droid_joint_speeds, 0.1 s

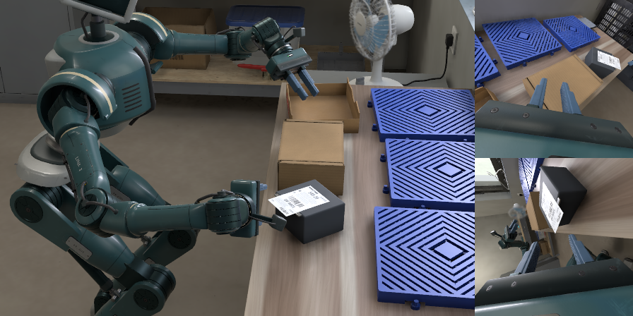R joints 53 54 -23 62 -61 99 8, 523 -359 113, 15 89 -43, 6 -44 -89, 58. L joints 73 40 -54 109 -118 67 25, 559 78 176, 64 -51 -57, -62 -79 0, 28. Torso joints 196. Base. Camera 780 -1599 948, -21 84 -50, 97 23 -2

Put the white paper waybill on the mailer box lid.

[-0.22, -0.02, 0.02, 0.04, 0.18, -0.23, 0.47, 0.73, 0.00, 0.00, 0.00, 0.00, 0.00, 0.00, 0.00, 0.85, 0.000, 0.000, 0.000, 0.00]
